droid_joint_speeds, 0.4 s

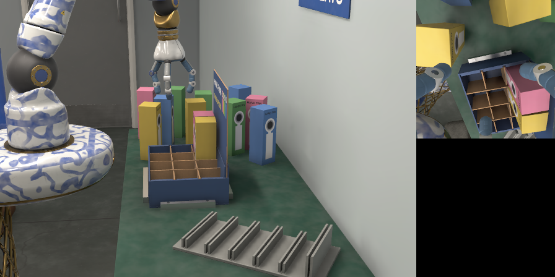R joints -28 21 14 107 -11 52 92, 405 263 224, 5 -3 -100, 70 -71 6, 92, tips 0 -54 146, 47 27 146, -47 27 146. Torso joints 580. Base. Camera 244 -1251 569, 17 94 -31, 98 -17 0

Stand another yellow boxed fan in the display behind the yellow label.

[-0.39, 0.03, -0.12, 0.03, 0.17, -0.05, 1.26, 0.35, 0.000, 0.000, 0.000, 0.000, 0.000, 0.000, 0.000, 0.000, 0.000, 0.000, 0.000, 0.000, 0.000]
